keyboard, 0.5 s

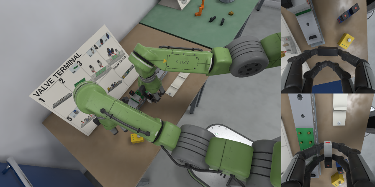R -61 628 333, 0 100 0, 80 0 -60, 14, tips 18 -15 145, 18 15 146, -18 15 146, -18 -15 145. L -206 603 196, -1 100 -1, 57 0 -82, 47, tips 18 30 146, 18 -33 146, -18 -6 146, -18 3 146. Base. Camera 699, -16 86 48, 98 18 0

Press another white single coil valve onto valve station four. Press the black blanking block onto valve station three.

R> a16 r13 w46 e53 x13 L> d31 r25 w39 q15 x15
